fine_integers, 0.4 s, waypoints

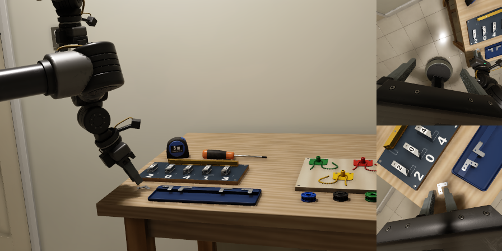R 630 -128 31, 47 -9 -88, -19 -98 0, 24. L 618 134 323, 0 0 -100, 0 -100 0, 110. Camera -91 -1304 476, 60 77 -22, 78 -63 -7
63050,-12777,3134,29877,-2867,7618,2383,61806,13440,32332,31411,-2,3,11000

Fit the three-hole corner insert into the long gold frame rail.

64047,-13106,1314,29878,-2860,7634,2383,61835,13412,32315,31410,6,-5,11000
